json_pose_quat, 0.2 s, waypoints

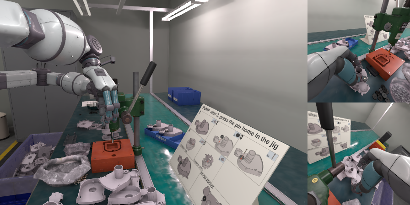R 746 -206 1027, -1 0 -100, 31 -95 0, 72, tips 21 12 154, 30 104 155, 6 104 155. L 765 174 860, -19 -54 -82, -94 35 -1, 20, tips 21 -37 153, 34 -76 154, 8 -79 154. Base. Camera 724 -904 1231, 26 94 -23, 96 -27 1
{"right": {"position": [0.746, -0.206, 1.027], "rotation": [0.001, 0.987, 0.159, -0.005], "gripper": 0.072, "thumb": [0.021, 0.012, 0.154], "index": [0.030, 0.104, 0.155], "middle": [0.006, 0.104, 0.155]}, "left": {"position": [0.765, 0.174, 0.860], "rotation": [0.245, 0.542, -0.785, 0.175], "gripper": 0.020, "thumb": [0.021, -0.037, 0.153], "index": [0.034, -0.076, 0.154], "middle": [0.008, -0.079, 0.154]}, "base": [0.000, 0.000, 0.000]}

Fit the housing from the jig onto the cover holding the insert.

{"right": {"gripper": 0.073}, "left": {"position": [0.764, 0.174, 0.840], "rotation": [0.244, 0.542, -0.785, 0.174], "gripper": 0.005, "thumb": [0.022, -0.052, 0.149], "index": [0.032, -0.069, 0.152], "middle": [0.008, -0.071, 0.151]}}
